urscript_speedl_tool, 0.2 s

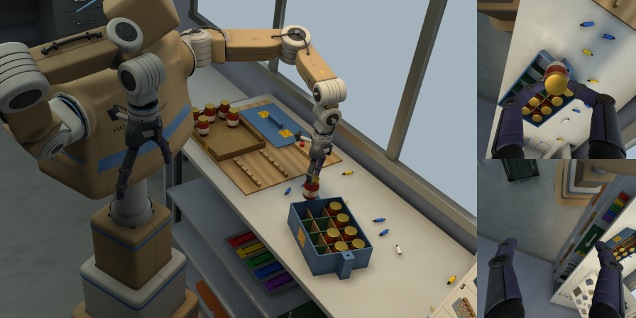R -144 711 886, 0 100 0, 54 0 84, 126, tips 0 -74 146, 0 74 147. L 311 1035 1326, -1 100 0, 49 0 87, 34, tips 0 25 146, 0 -25 146. Base. Camera 1222, 4 59 80, 100 -7 0

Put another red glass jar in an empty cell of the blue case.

speedl(in_tool([0.000, 0.000, 0.000, 0.00, 0.00, 0.00]), a=5) # right
rq_move(0) # right
set_thumb([0.000, 0.000, 0.000]) # right
set_index([0.000, 0.000, 0.000]) # right
speedl(in_tool([-0.195, -0.108, 0.003, -0.02, 0.02, 0.04]), a=5) # left
rq_move(218) # left
set_thumb([0.000, 0.000, 0.000]) # left
set_index([0.000, 0.000, 0.000]) # left
set_base([0.000, 0.000, 0.00])
